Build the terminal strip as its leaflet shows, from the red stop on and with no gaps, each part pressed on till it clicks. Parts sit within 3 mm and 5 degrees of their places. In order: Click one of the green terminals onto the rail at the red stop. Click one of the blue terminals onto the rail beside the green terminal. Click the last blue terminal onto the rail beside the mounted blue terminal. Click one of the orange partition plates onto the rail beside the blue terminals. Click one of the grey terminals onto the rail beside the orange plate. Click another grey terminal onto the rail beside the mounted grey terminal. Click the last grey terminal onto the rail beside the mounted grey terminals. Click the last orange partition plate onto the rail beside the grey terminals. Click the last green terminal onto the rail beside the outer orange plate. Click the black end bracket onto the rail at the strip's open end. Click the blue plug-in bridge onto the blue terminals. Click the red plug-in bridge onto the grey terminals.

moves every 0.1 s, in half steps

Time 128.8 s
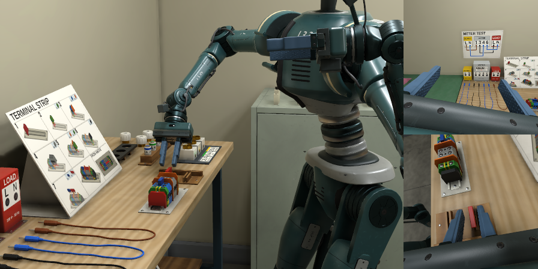C513 R472634718486574435402500521026e518554806 L530532551401507511513526596110e610593570

R501522502
hold
R500500500
R500500500501498502474
hold
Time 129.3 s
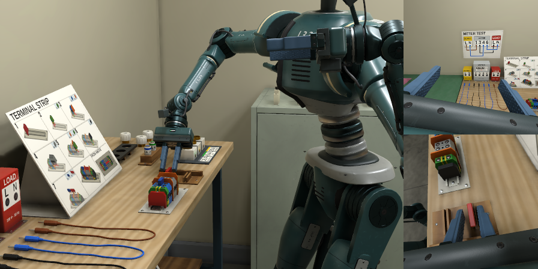C513 R472637718486574435402500521025e517555805 L530532551401507511513526596110e610593570

R500500500500500500500
hold
hold
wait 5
R500496500
R500478500
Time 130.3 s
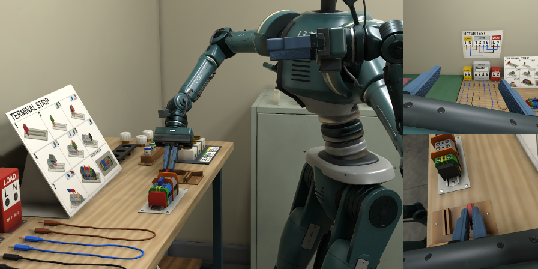C513 R472637719486575435402500520008e517555806 L530532551401507511513526596110e610593570

R499452498
R501428497
R500414491
R500430461
R501458428e453494473
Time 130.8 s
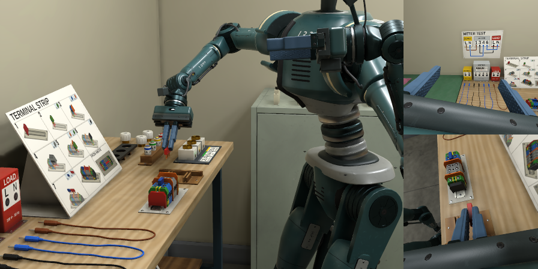C513 R472620715486575435402500521008e521551808 L530532551401507511513526596110e610593570

R500482406
R499494400
R503500398
R502502401
R501506408
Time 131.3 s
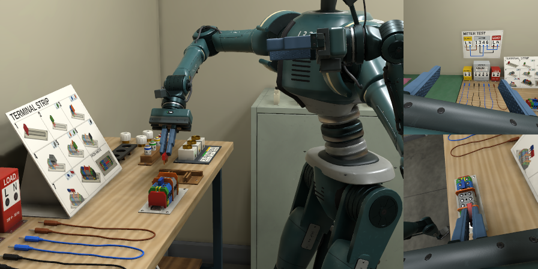C513 R472618689486575435402499520008e501552793 L530532551401507511513526596110e610593570

R500514421499500498500e448514431
R500526452e468516453
R502534479e486516478
R500528496
R498512501
